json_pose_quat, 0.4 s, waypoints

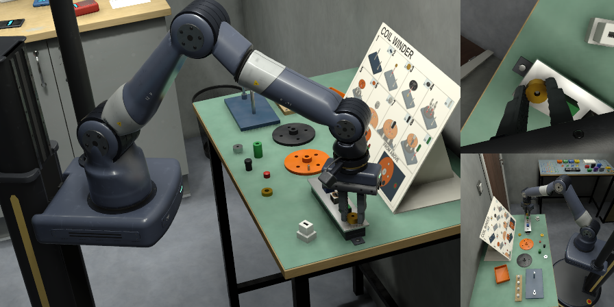R 603 -106 50, 0 0 -100, -98 22 0, 23. Base. Camera 694 -1389 968, -22 84 -50, 98 19 -10
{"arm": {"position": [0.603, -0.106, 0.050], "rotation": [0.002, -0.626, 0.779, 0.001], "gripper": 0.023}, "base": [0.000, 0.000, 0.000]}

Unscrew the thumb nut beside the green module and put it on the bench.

{"arm": {"position": [0.602, -0.106, 0.051], "rotation": [-0.003, -0.898, 0.439, -0.001], "gripper": 0.000}}
